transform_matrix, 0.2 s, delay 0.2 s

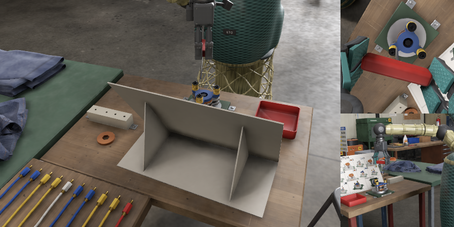R 718 34 230, 0 0 -100, 95 32 0, 83. Camera 1534 289 658, -71 -34 -62, -38 92 -7
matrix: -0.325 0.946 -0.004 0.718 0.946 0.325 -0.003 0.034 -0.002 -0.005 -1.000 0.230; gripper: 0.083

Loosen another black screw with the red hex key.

matrix: 0.480 0.877 0.000 0.721 0.877 -0.480 0.004 0.055 0.004 -0.002 -1.000 0.232; gripper: 0.073
